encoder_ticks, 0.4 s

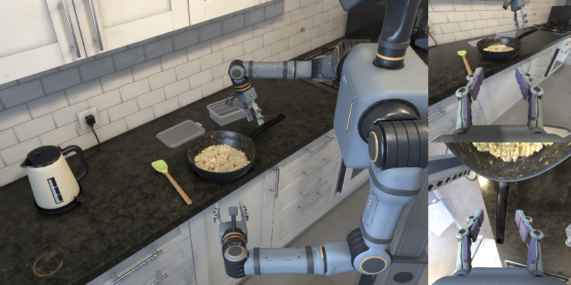R joints 1 58 88 62 -108 -40, 352 -490 147, -32 7 -94, 58 -77 -26, 62. L joints -4 4 88 86 -81 -95, 429 16 139, 14 -98 -16, -99 -14 0, 62. Torso joints 926. Camera 367 845 999, 10 -80 -59, -100 -9 -4
2056,2710,3048,2752,814,1594,62,2001,2094,3048,3024,1123,966,62,926

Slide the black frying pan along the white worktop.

2046,2699,3044,2739,827,1589,62,2002,2094,3047,3025,1123,966,62,926
